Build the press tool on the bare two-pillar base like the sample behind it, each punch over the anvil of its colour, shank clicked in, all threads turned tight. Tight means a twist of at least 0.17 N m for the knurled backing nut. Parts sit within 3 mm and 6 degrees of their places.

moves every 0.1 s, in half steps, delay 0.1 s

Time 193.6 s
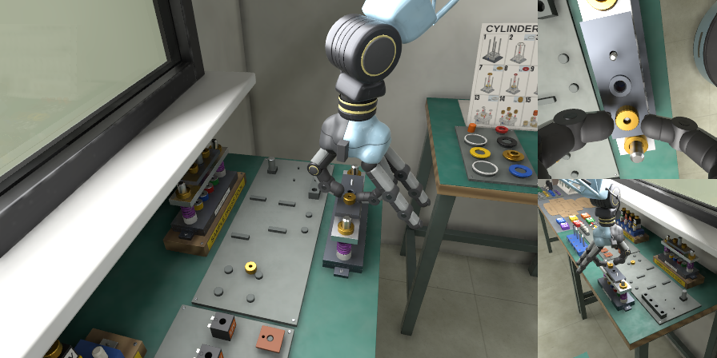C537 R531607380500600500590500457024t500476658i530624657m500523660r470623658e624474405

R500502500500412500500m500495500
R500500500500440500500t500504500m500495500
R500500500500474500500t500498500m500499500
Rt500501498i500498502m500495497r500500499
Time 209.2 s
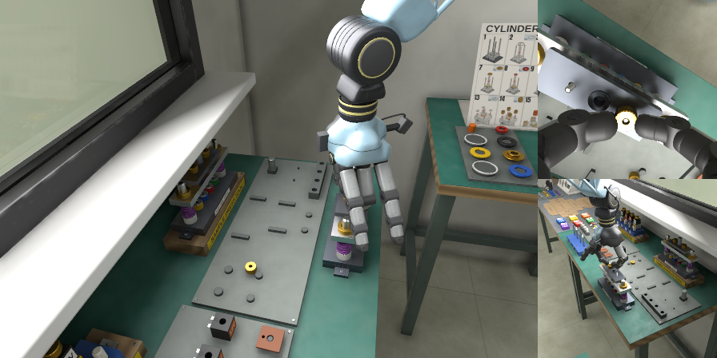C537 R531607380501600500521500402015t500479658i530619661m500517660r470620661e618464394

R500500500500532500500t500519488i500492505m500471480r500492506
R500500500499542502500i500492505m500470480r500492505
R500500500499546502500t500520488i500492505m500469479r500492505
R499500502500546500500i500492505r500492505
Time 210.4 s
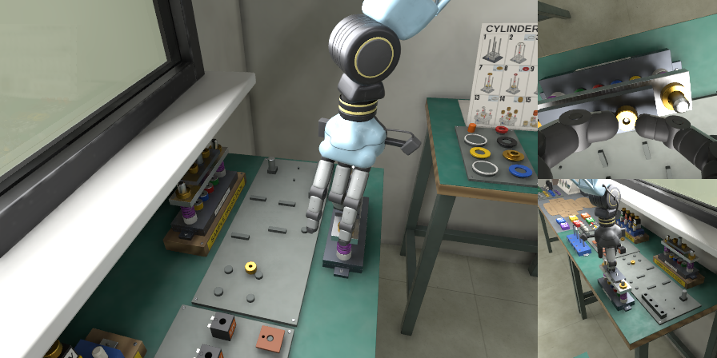C537 R531607380500600500443500418014t500480659i530595677m500517661r470596676e613457385

R500500500500544500500
R499500502500544500500
R499500502500544500500
R499500502500544500500
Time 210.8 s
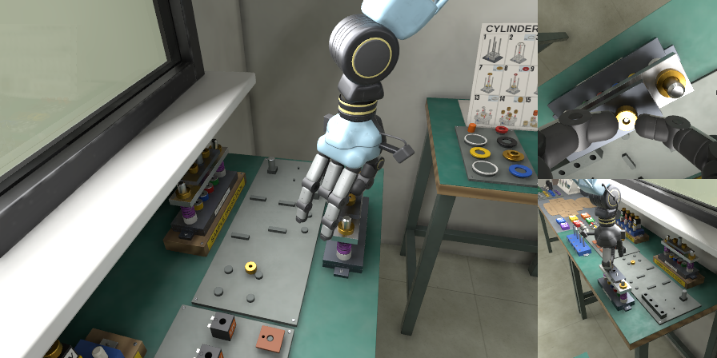C537 R531607380500600500421500439014t500480659i530595677m500517661r470596676e611455380

R499500502500544500500e492494486
R499500502500546500500
R499500502500546500500
R499500502500544500500
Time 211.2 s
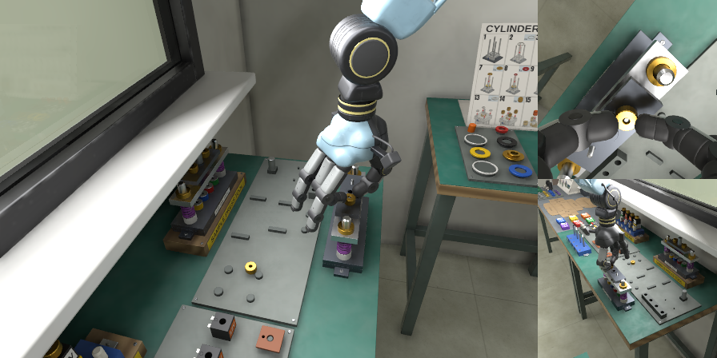C537 R531607380500600500406500467014t500480659i530595677m500517661r470596676e609453377

R499500502500544500500
R499500502500544500500
R499500502502544501500
R499500502502544501500
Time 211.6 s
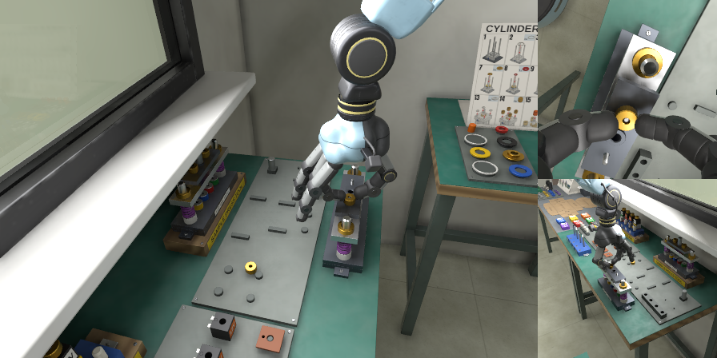C537 R531607380500600500400500497014t500480659i530595677m500517661r470596676e607452373

R499500502500546500500
R499500502499546502500
R499500502500546500500
R499500502500544500500
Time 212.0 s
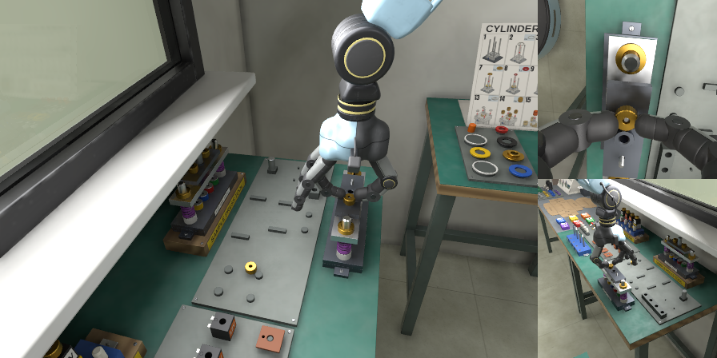C537 R531607381500600500404500528014t500480659i530595677m500517661r470596676e605450369

R499500502500544500500
R500500500502536501500e495496488
R500500500502526501500
R500500500500518500500
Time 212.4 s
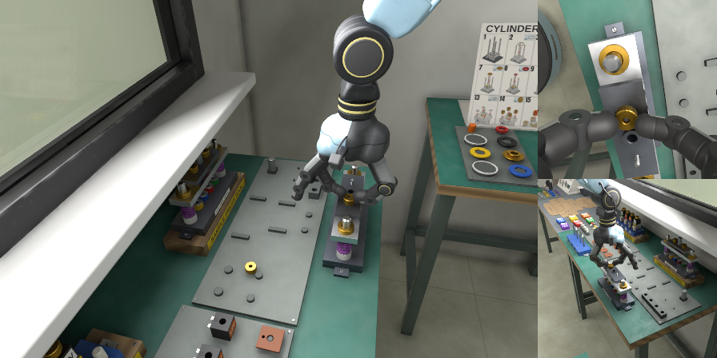C537 R531607381500600500416500554014t500480659i530595677m500517661r470596676e603449365

R500500500500494500500
hold
hold
hold
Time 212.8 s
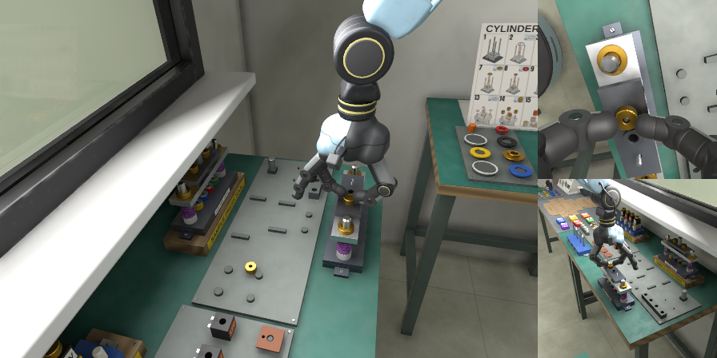C537 R531607381500600500416500554014t500480659i530595677m500517661r470596676e603449365

hold
R500498500t500512493m500481490
R500496500t500501499m500498499
R500492500t500499500m500501500
R496486498500498500500t500500499m500501500
R479482489498490499500
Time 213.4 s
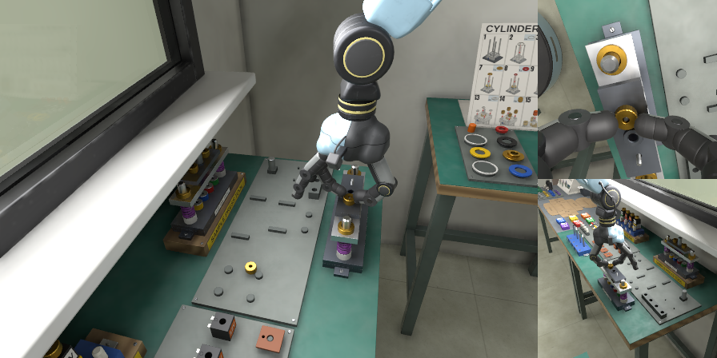C537 R531606381500600500416500555014t500479659i530595677m500517661r470596676e604449365

R457484474498480499500t500498500i500509496m500502500r500508496
R431496464500470500500t500495500i500517491m500505500r500516491
R415508463501462498500t500496500i500517490m500505499r500517490
R402526463501456498500i500513491r500516490
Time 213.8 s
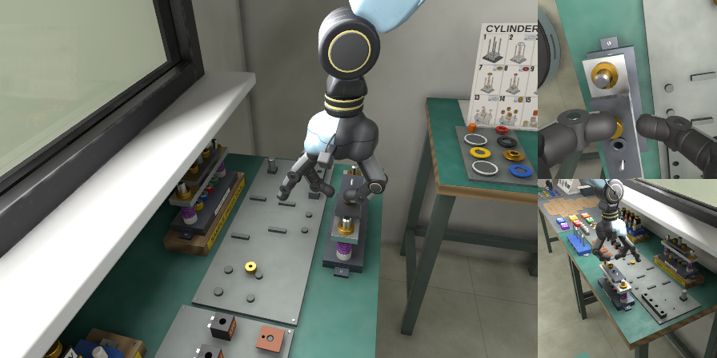C537 R523604377500600500410500544018t500478658i530604673m500519661r470603672e601450364

R397540464498452499500i500511492r500512491
R397556464500450500500i500511491r500510492
R397562467500450500500i500508493
R405568469499454502500r500504497
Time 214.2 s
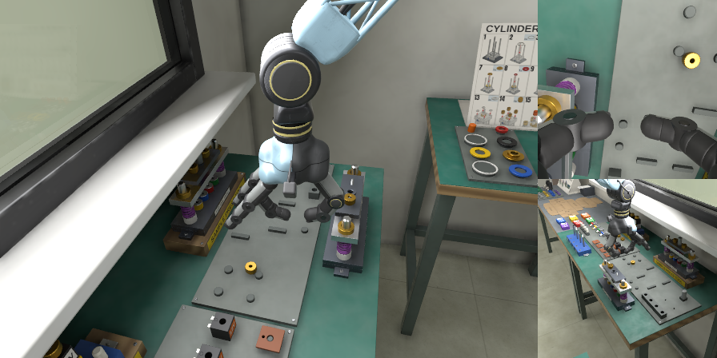C537 R503611370502600500401502513024t500475658i530621661m500522660r470620660e588465365

R415568472499458502500i500505496
R432562479501464503500
R446550482501472503500i500503497
R470532493501484503500
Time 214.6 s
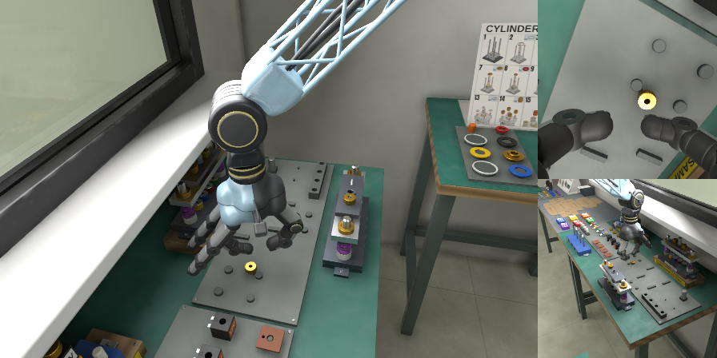C537 R486624364503600500402503483024t500475658i530624658m500522660r470625657e576485364

R489516499
hold
R500500500502500501500
hold
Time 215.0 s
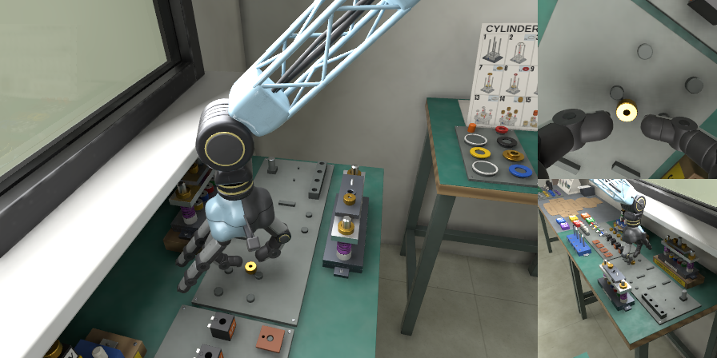C537 R482628363502600500403502476024t500475658i530624657m500522660r470625657e573491363

hold
hold
hold
R502504501
R502510501
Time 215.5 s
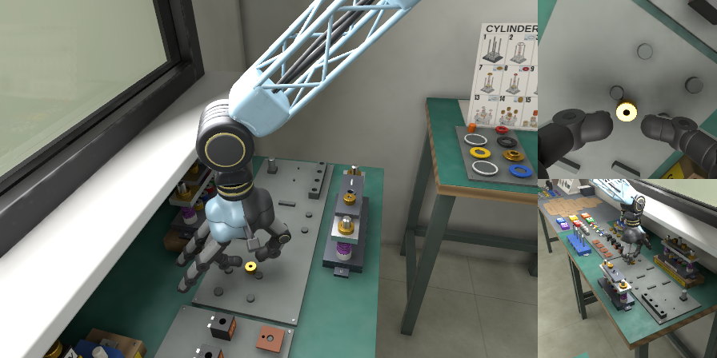C537 R481628363502600501403502476024t500475658i530624657m500522660r470625657e573491362

R502514501
R500516500
R500512500
R500510500t500502500m500498500
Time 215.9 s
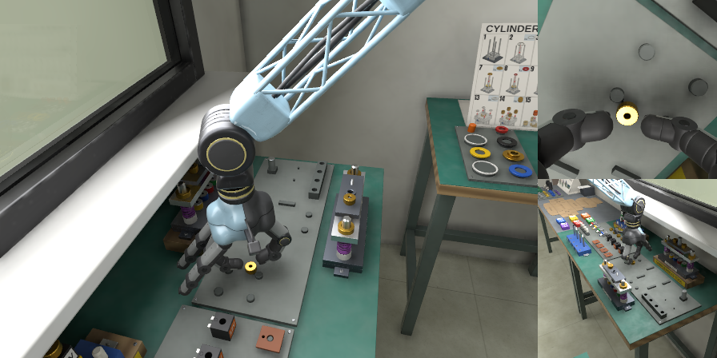C537 R482631363502600501403502476024t500475658i530624657m500522660r470625657e573492362

R500506500499500502500t500505500m500495500
Rt500505500
Rt500504500m500495500
Rt500504500m500495500
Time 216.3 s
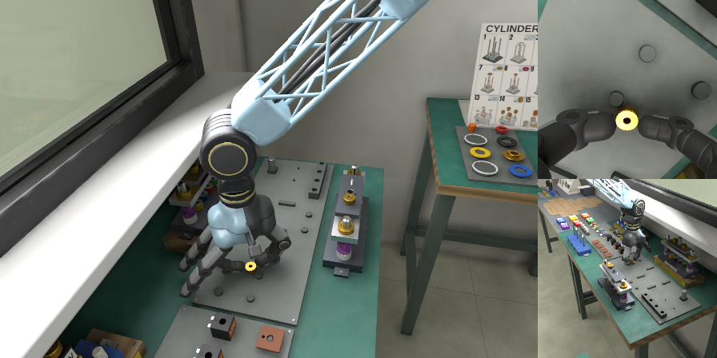C537 R482632363501600500403501476017t500478658i530624657m500519660r470625657e573493363

Rt500499500m500499500
Rt500502498i500498502m500495497r500499501
Rt500505496i500493506m500490494r500495504
R500498500t500508495i500493506m500487492r500491508
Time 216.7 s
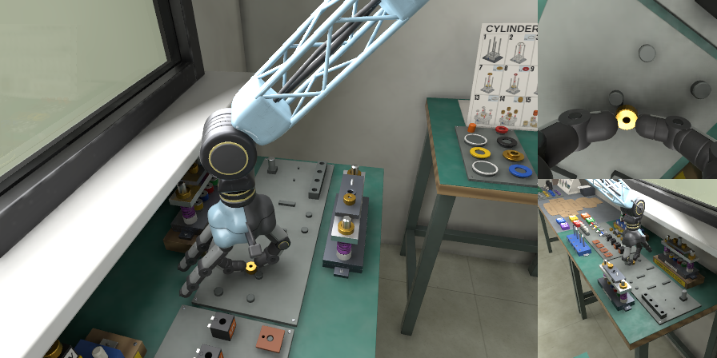C537 R482632363501600500403501476015t500479658i530624657m500517661r470624657e573493363

R500492500i500492506m500487493
R510480507t500509495i500492506m500486493r500492506
R525468516500496500500i500492506r500492506e523468521
R546456529500492500500i500492505r500492505
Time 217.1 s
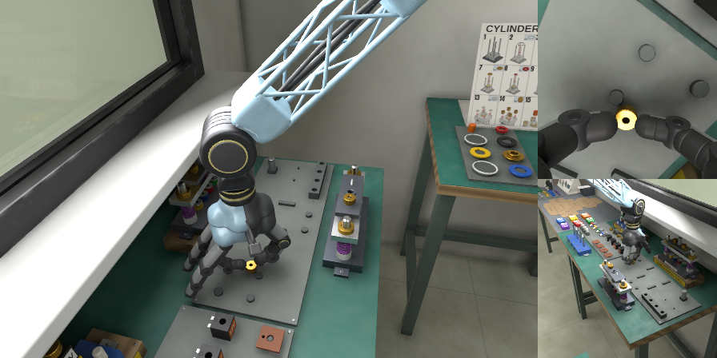C537 R482631363501600500403501476015t500479658i530615665m500517660r470615665e573492363

R561448538500488500500i500492505r500493505
R573442546499486497500i500492505
R583438552499484497500i500492505r500496502
R592438557498482499500r500501499
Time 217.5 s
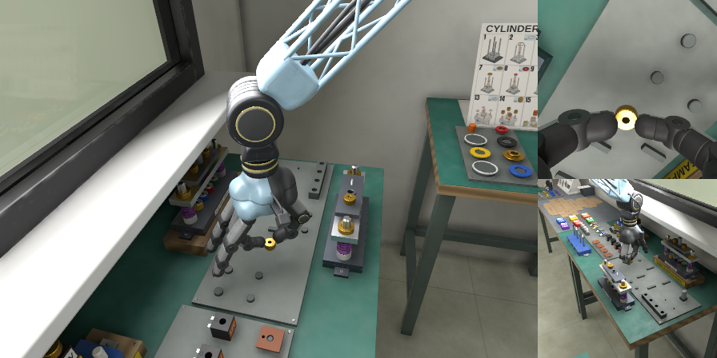C537 R493621370501600501405501469014t500479658i530605671m500517660r470607671e582479369

R598438558500482500500r500501499
R600442559499482497500r500497501
R596448557499482497500e585442537
R592456557499484497500r500495502e583450536
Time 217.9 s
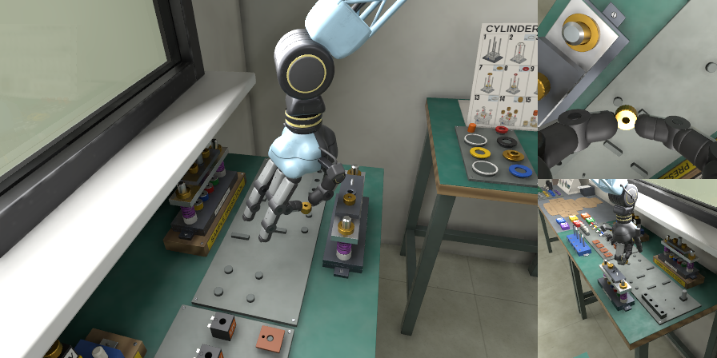C537 R512609381501600501410501457014t500479658i530599675m500517660r470605672e598464377

R588464552499486497500r500495503e575458529
R575474543499486497500r500494503e561466522
R561488533499488497500e547478519
R541496525
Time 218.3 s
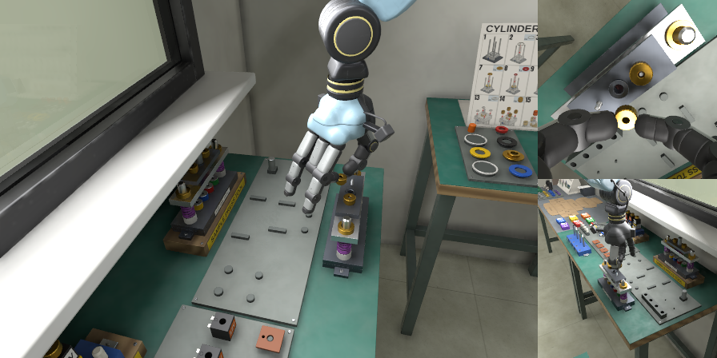C537 R530602392501600501415502447014t500479658i530599675m500517660r470598675e614455383

R520504513
R505506503500500500500
hold
R500500500
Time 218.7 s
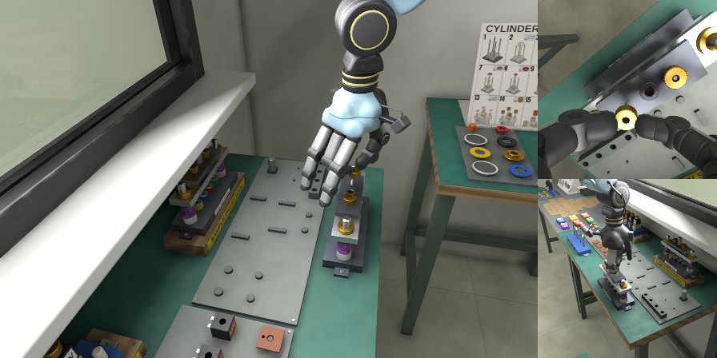C537 R535602395502600501417502445014t500479658i530599675m500517660r470596676e617453384

hold
hold
hold
R498502499
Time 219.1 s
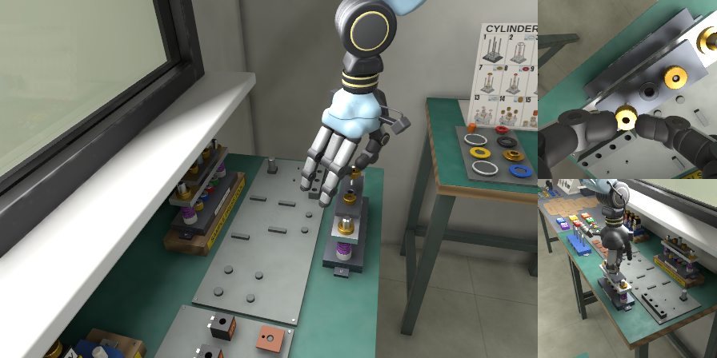C537 R535602395502600501417502445014t500479658i530599675m500517660r470596676e617453384

R496504498
R496508498
R499510497
R501512498
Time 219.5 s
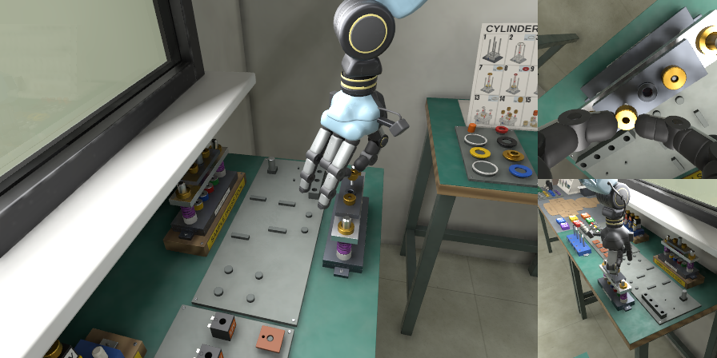C537 R535603395502600501417502445014t500479658i530599675m500517660r470596676e617454384

R500510500
R500510500
R500496500
hold
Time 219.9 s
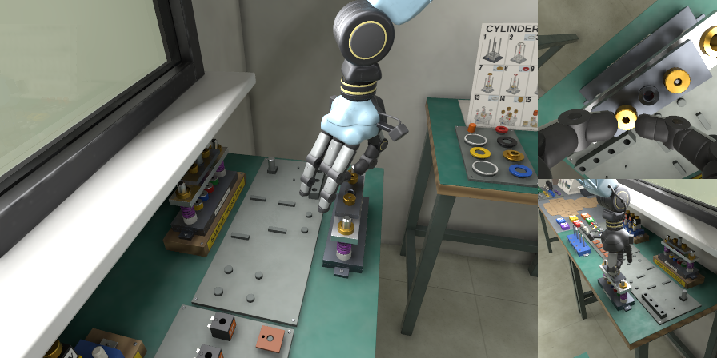C537 R535605395502600501417502445014t500479658i530599675m500517660r470596676e616455385

hold
hold
hold
hold
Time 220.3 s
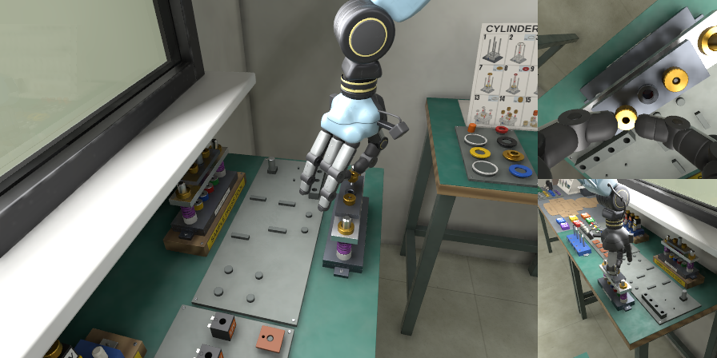C537 R535604395502600501417502445014t500479658i530599675m500517660r470596676e616454385

R500500500
R500502500
R500504500
R500504500
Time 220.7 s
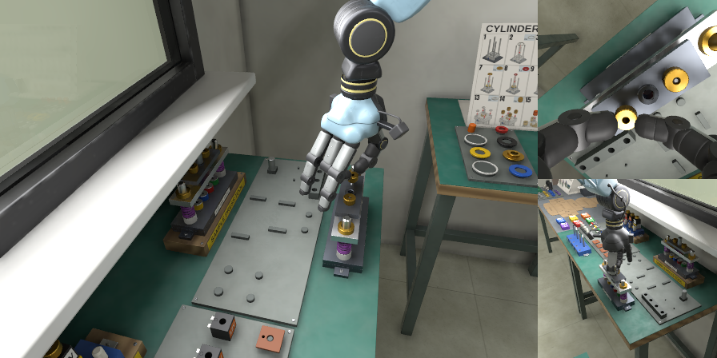C537 R535604395502600501417502445014t500479658i530599675m500517660r470596676e616454385

R500506500
R500506500
R500506500
R500506500
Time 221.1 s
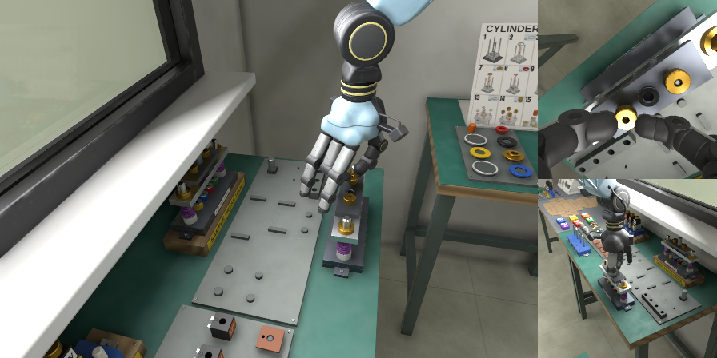C537 R535606395502600501417502445014t500479659i530599675m500516660r470596676e616455385

R500500500
hold
hold
hold
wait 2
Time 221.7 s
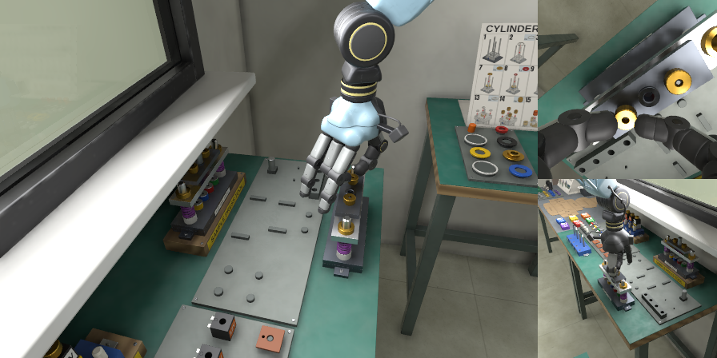C537 R535606395502600501417502445014t500479659i530599675m500516660r470596676e615455385

R500500500502542501500
R500502500502584501500
R500502500502606501500
R500502500499608502500
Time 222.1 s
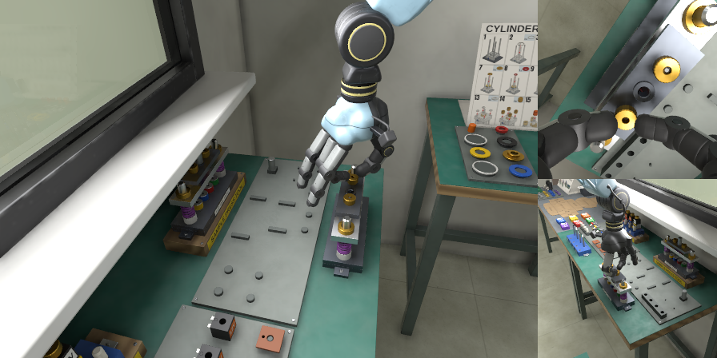C537 R535606395501600501402502478014t500479659i530599675m500516660r470596676e613453381

R500504500499610502500
R500504500500612500500e475488459
R500502500500612500500
R500502500500612500500
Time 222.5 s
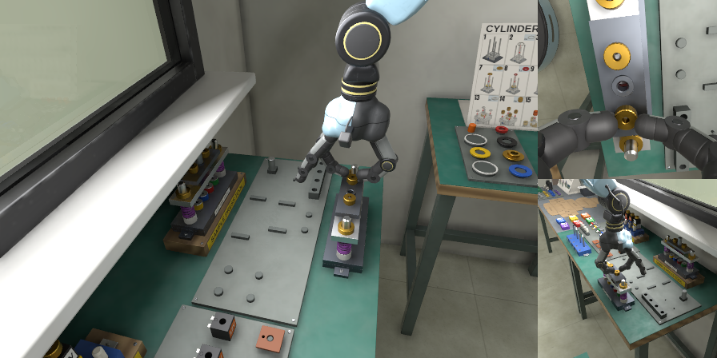C537 R535606395501600500415501552014t500479658i530599675m500517660r470596676e608450373

R500502500501612498500
R500502500501612498500
R501502498503612499500
R501502498502614501500e473496453
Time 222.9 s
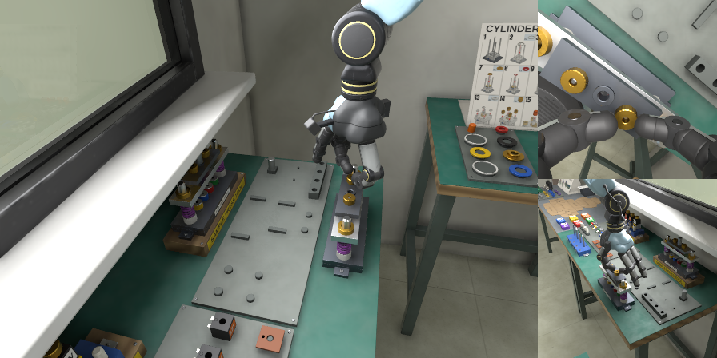C537 R535606395501600499477501597014t500479658i530599675m500517660r470596676e602449363

R501502498500614500500
R501502498500612500500
R501502498501612498500
R499502497501612498500
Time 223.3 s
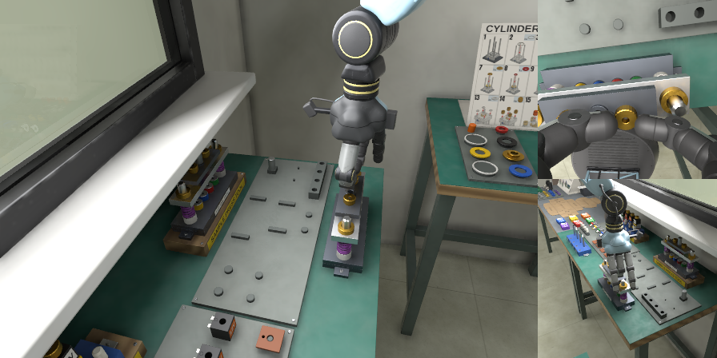C537 R535606395500600499553501585014t500479658i530599675m500517660r470596676e597448354

R499502497500612500500
R499502497500610500500t500508496m500488494r500499500e472508455
R498502499500580500500t500503498m500495498
R498504499501540498500t500499500m500500501r500501500
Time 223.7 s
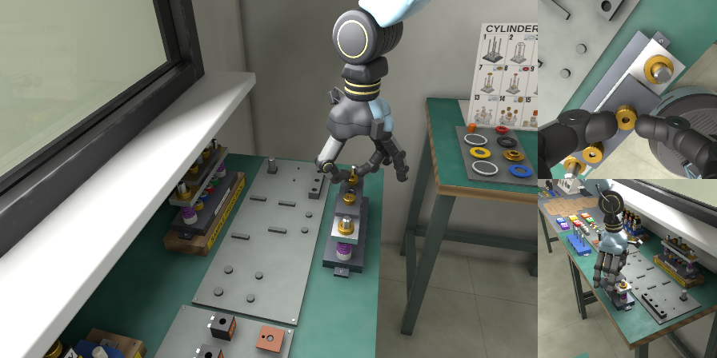C537 R535606395499600499597501524014t500479658i530599675m500517660r470595676e591449344

R500504500501478498500m500501500r500501500
R500502500500424500500t500498500
R499500502500390500500t500498500m500501500
R501500503500384500500t500497500m500502500
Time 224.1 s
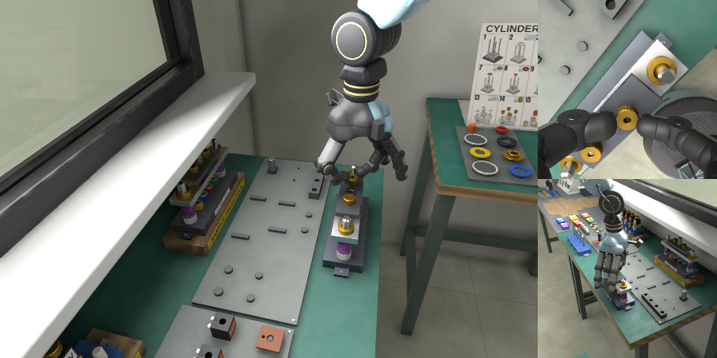C537 R535606395500600500589501546017t500478658i530599675m500518660r470596676e591449344

R498502499500384500500t500497500i500508495m500504500r500509495
R500500500498384499500t500498500i500514491r500517490e532498558
R499498502498384499500i500519487r500522486
R499500502499386502500i500515489
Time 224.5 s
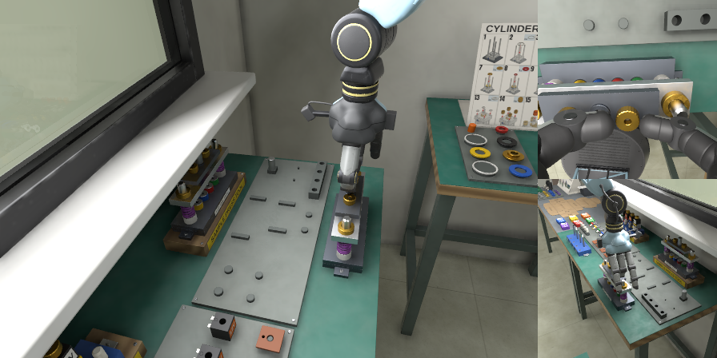C537 R535606395501600500527500596023t500476658i530609669m500522660r470608670e597448354

R498500499499386502500i500511491r500512491
R501500498500386500500i500507494r500507494
R500500500498386499500r500505496
R500502500498386499500
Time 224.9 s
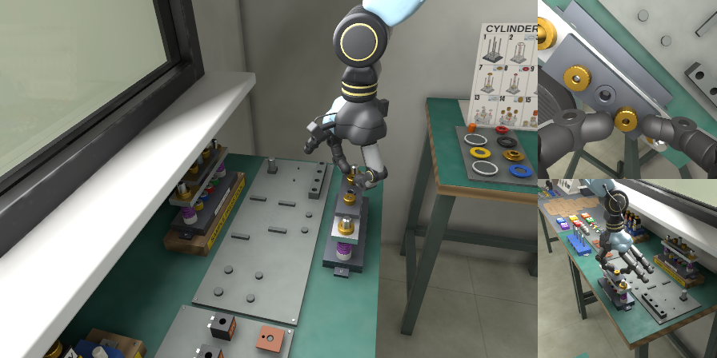C537 R535606395501600500449500586024t500475658i530623658m500522661r470623659e603449364

R500500500500386500500e533512552
R500498500500386500500
R501498498500388500500t500501500
R500500500498390499500m500499500
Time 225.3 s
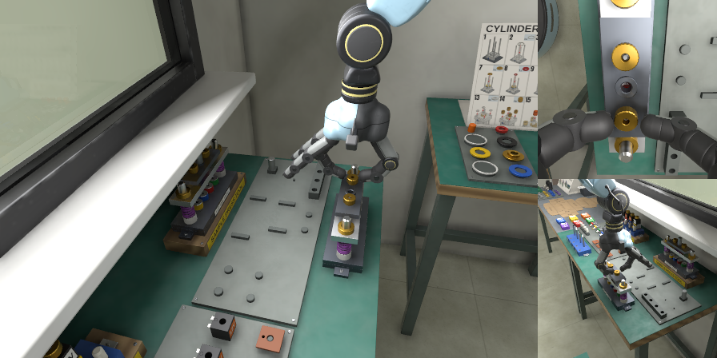C537 R535606395501600501403501524024t500475658i530624657m500522661r470625657e609451374

R501502498498392499500t500504500m500495500
R500500500500392500500t500505500m500494500
R500500500499418502500m500494500e526516539
R500500500499460502500t500504500m500494500
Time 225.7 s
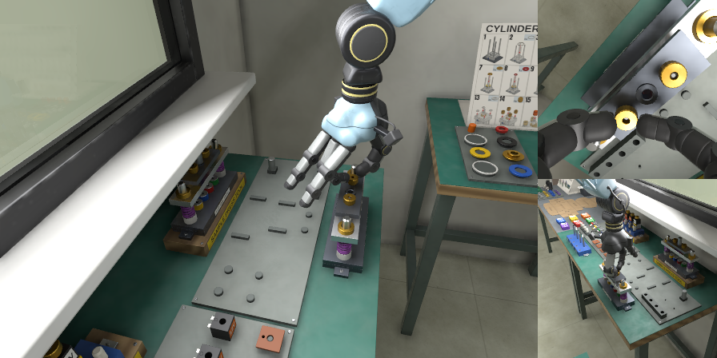C537 R535606395501600501413501450016t500479658i530624657m500518661r470625657e614454383

Rt500500499m500498499
Rt500503497i500498502m500493496r500498501
Rt500506495i500493506m500489493r500494505
Rt500508495m500487492r500493506
